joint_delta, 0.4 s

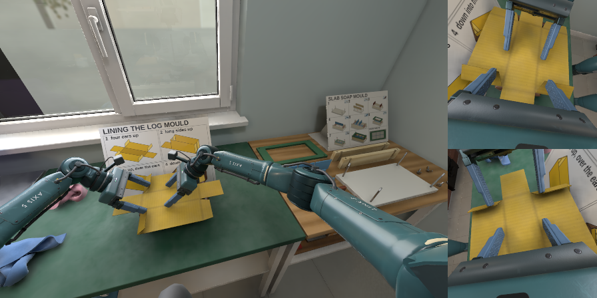R joints 63 12 -74 58 -80 55 -59, 553 71 921, 1 72 -70, 100 -2 0, 80. L joints 55 36 -57 67 -77 72 -74, 551 151 932, 0 -70 -72, -100 0 0, 104. Torso joints 468. Base. Camera 113 -21 1412, 78 -19 -59, -24 -97 0

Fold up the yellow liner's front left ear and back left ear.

R498497497493498501497500 L498492498495498495500500
